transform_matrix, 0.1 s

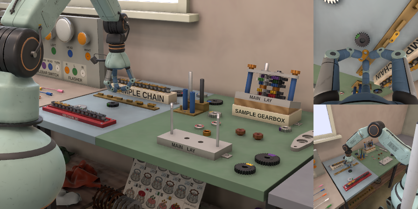R 532 202 58, 1 0 -100, 100 -1 1, 18, tips 0 -18 133, 14 9 132, -14 8 132. Base. Camera -635 -969 480, 73 62 -28, 64 -77 -1
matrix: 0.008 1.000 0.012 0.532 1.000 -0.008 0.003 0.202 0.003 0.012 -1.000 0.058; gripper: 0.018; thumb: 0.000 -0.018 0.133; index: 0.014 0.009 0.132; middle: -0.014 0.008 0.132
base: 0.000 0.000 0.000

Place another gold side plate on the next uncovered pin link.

matrix: 0.017 1.000 0.003 0.477 1.000 -0.017 0.005 0.214 0.005 0.003 -1.000 0.064; gripper: 0.003; thumb: 0.000 -0.011 0.129; index: 0.007 0.003 0.127; middle: -0.008 0.003 0.128
